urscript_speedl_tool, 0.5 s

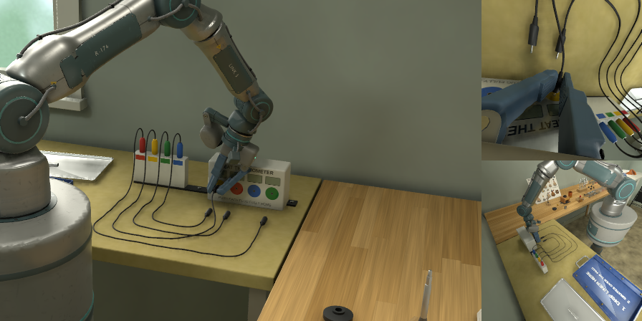R -34 726 1749, -35 93 10, -90 -36 24, 9. Base. Camera 1636, 2 35 94, 100 -4 0

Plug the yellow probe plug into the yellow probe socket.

speedl(in_tool([-0.027, -0.001, 0.001, 0.00, 0.00, 0.00]), a=5)
rq_move(254)
set_base([0.000, 0.000, 0.000])
